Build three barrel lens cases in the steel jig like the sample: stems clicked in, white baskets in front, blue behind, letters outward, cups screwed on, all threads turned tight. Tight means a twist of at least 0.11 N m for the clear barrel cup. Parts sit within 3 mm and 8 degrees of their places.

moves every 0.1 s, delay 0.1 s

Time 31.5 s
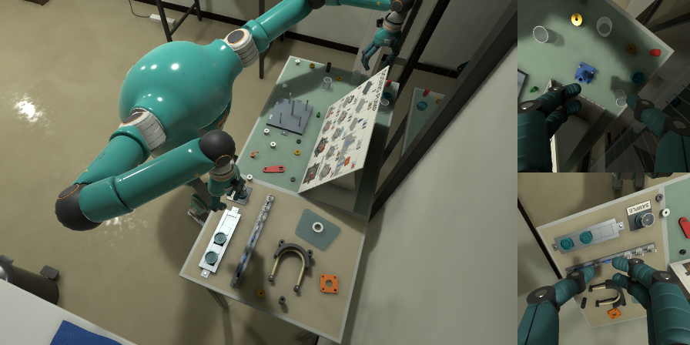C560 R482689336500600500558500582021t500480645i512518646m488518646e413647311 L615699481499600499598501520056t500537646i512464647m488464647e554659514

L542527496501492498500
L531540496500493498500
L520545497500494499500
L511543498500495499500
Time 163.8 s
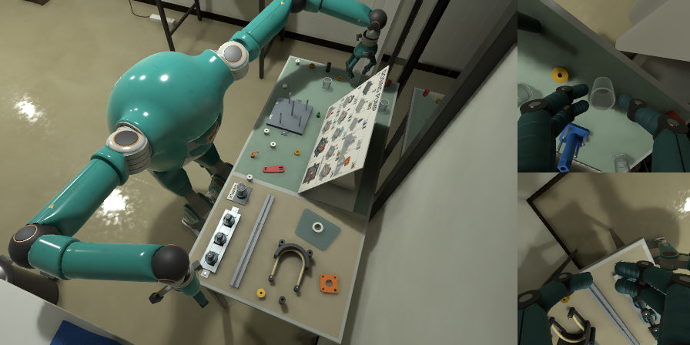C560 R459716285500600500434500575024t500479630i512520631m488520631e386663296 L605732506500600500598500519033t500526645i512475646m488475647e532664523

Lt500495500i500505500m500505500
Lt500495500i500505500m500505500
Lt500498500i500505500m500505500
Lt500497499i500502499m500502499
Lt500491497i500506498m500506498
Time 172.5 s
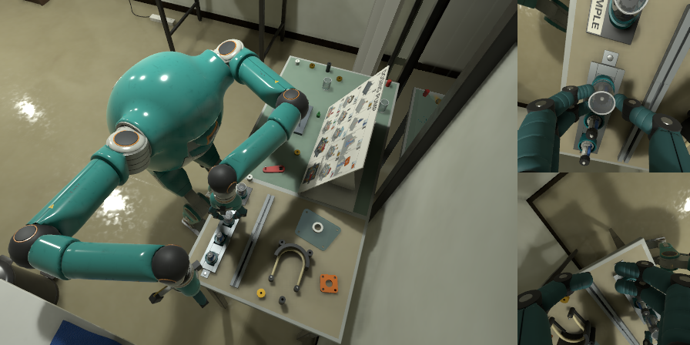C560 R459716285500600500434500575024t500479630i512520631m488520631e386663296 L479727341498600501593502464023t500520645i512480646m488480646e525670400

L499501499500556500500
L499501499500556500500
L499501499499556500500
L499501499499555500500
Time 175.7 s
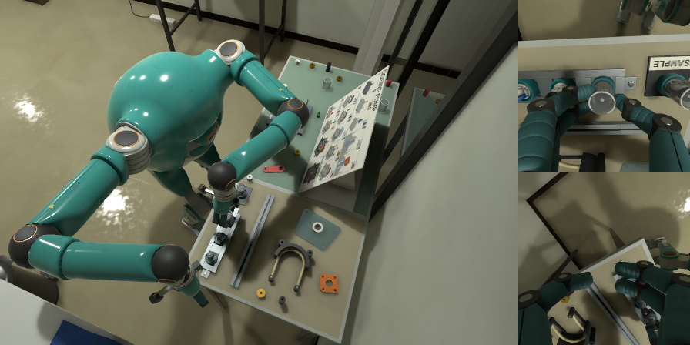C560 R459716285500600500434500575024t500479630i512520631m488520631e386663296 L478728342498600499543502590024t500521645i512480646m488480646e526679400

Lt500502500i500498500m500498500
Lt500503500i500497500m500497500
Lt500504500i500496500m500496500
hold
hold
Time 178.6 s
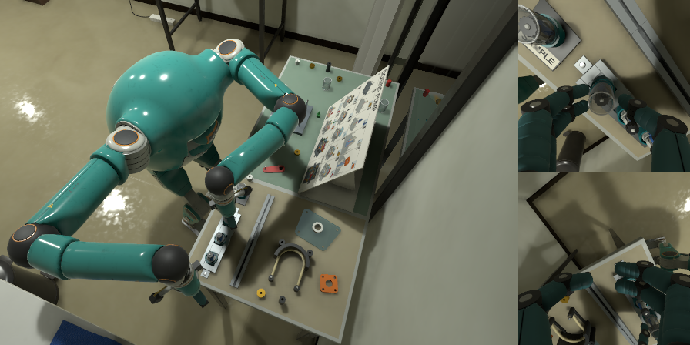C560 R459716285500600500434500575024t500479630i512520631m488520631e386662296 L478728341500600502554502416035t500527645i512474646m488474647e524672399

L500500501500481500500
L500500500500491500500
hold
hold
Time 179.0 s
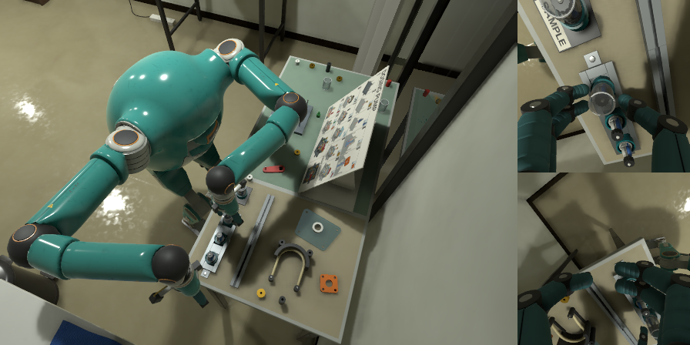C560 R459716285500600500434500575024t500479630i512520631m488520631e386662296 L479728341500600502573501432035t500527645i512474646m488474647e524672399

hold
Lt500495500i500505500m500505500
hold
Lt500495500m500505500
Lt500495500i500504500m500505500
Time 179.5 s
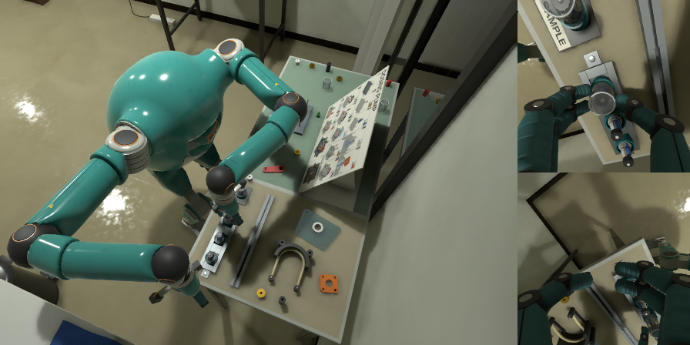C560 R459716285500600500434500575024t500479630i512520631m488520631e386662296 L479728341500600502573502431027t500522645i512478646m488478647e524672399

Lt500501500i500505500m500501500
Lt500499500i500501500m500501500
L500500500t500493498i500504499m500506498
Lt500486495i500507497m500510497
Lt500488496
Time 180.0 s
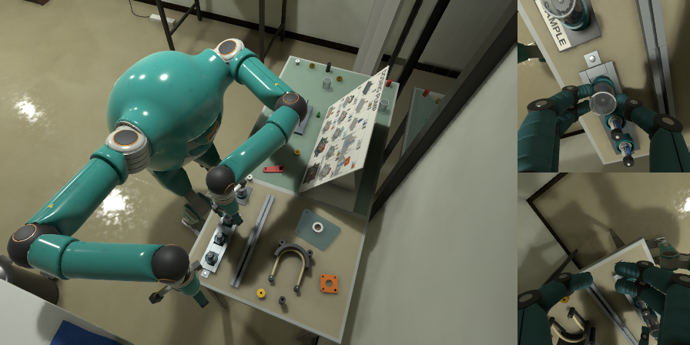C560 R459716285500600500434500575024t500479630i512520631m488520631e386662296 L479728341500600502573502431025t500521646i512480647m488479647e524672399

Lt500488496i500509497m500510497
hold
Lm500511497
Lt500488496
L500500500500505500500i500509497
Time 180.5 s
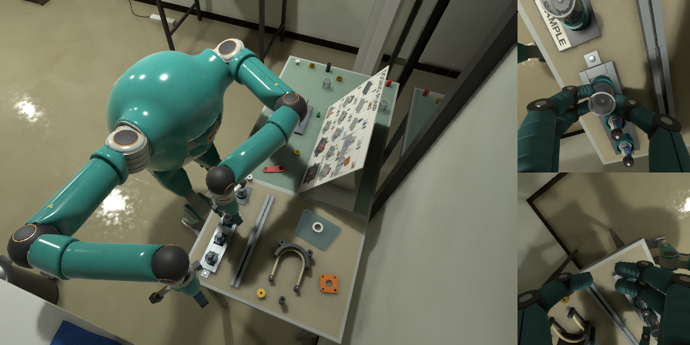C560 R459716285500600500434500575024t500479630i512520631m488520631e386662296 L479728341500600502573502431023t500520645i512480646m488480647e524672399

L500500500500516500500t500487495i500510497m500512496
L499500499500530500500
L499500499500544500500
L499500500500553500500t500486495
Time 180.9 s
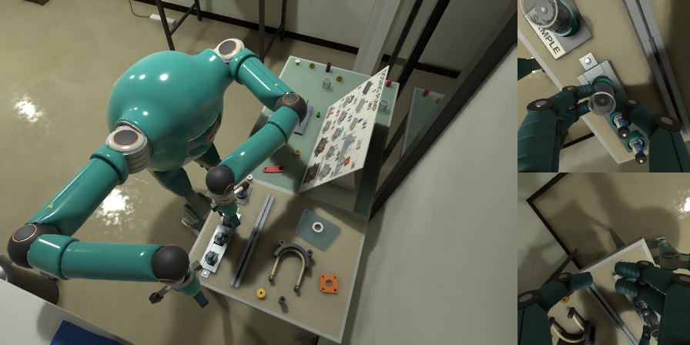C560 R459716285500600500434500575024t500479630i512520631m488520631e386662296 L478728341500600502546502411023t500520645i512480646m488480647e524673399

L499501500500556500500t500485495i500511497m500513496
L499501500499557500500t500484494i500512496m500514495
L499500500499557500500
L500500501500557500500
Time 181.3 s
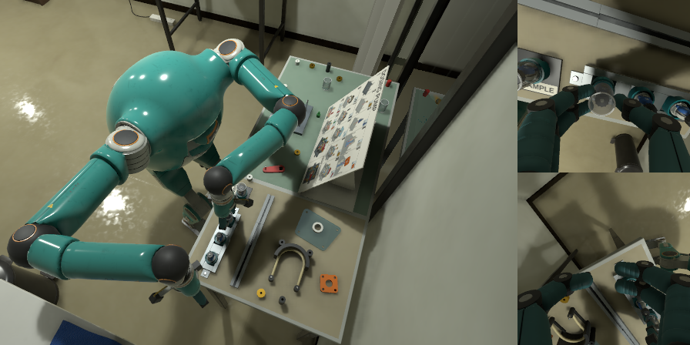C560 R459716285500600500434500575024t500479630i512520631m488520631e386662296 L478729341502600501464502407023t500520645i512481646m488480647e524674399

L500500501500557500500
L500500501500558500500
L500500501499557500500
L500500501499557500500
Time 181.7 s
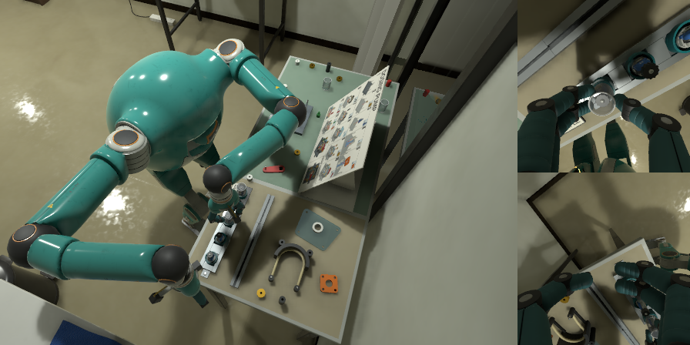C560 R459716285500600500434500575024t500479630i512520631m488520631e386662296 L478729341502600500406502466023t500520645i512481646m488480647e525676399

L500500501500558499500
L501500501500557499500
L501501500500557500500
L501501500500557500500
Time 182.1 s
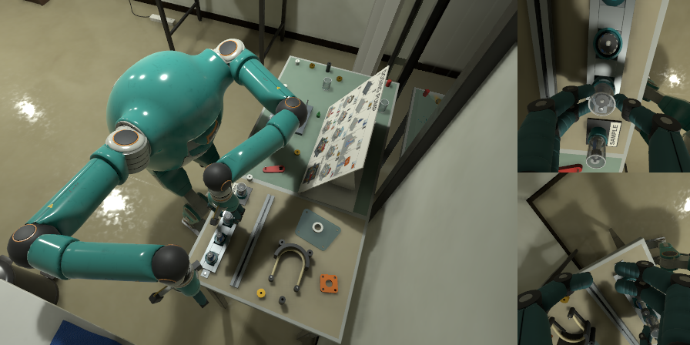C560 R459716285500600500434500575024t500479630i512520631m488520631e386662296 L478729341501600498413502550023t500520645i512481646m488480647e525677400

L501501500499558500500
L501501500499554500500
L501501500500546500500
L501501500500534500500
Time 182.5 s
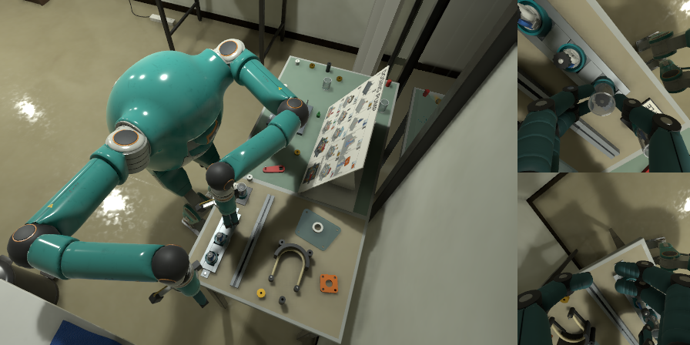C560 R459716285500600500434500575024t500479630i512520631m488520631e386662296 L478729342499600498477502597023t500520645i512481646m488480647e526678400

L500501500500524500500
L500500500500514500500
L500500500500506500500
hold
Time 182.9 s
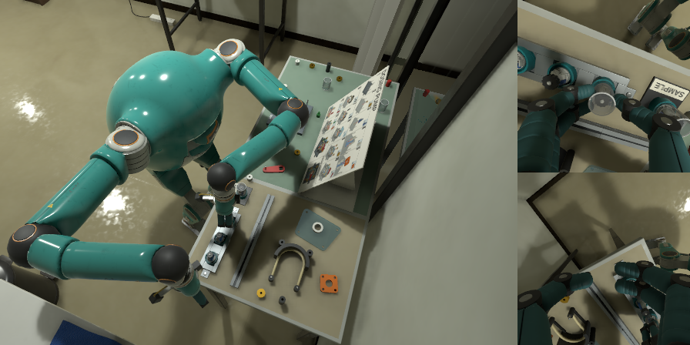C560 R459716285500600500434500575024t500479630i512520631m488520631e386662296 L478729342498600499508501600023t500520645i512480646m488480646e526678400

hold
Lt500492497i500506498m500507498
Lt500499500i500501500m500501500
Lt500501500i500499500m500498500
L500499499t500502500i500497500m500497500
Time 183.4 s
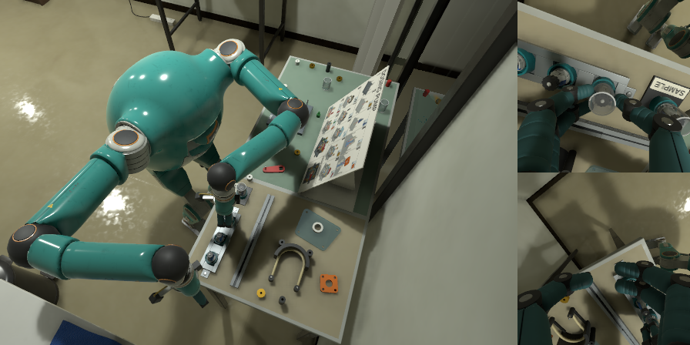C560 R459716285500600500434500575024t500479630i512520631m488520631e386662296 L478729342498600499508501600026t500522646i512479647m488479647e526678400

Lt500503500i500496500m500496500
L500497500t500508500i500492500m500492500
L500491500t500510500i500491500m500491500
L501483502
